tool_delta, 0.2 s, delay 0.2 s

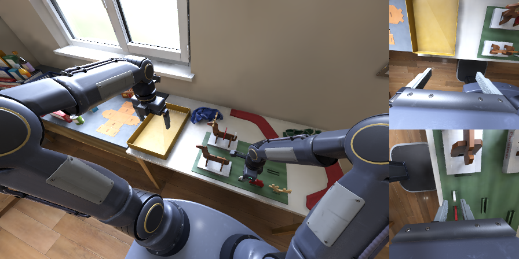R 240 667 267, 0 100 0, 34 0 94, 30. L -163 432 397, 0 100 0, 94 0 -35, 110. Base. Camera 747, 0 77 64, 100 0 0

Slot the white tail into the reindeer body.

R501501513500500500487 L500500500 B500500500
